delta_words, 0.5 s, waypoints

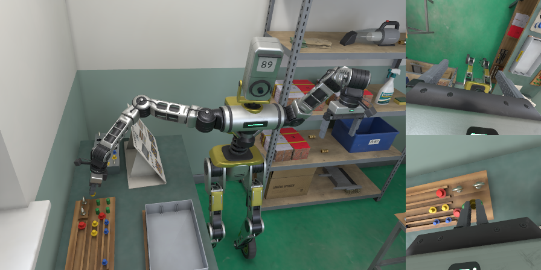R -426 992 990, -29 95 -8, -24 1 97, 12. L 518 564 903, 0 100 0, -98 0 -21, 110. Base. Camera 1109, 4 56 83, 100 -7 0

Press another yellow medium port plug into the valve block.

R left 46 up 15 away 186 cw 25 tipright 2 close 12 L right 0 B500500500
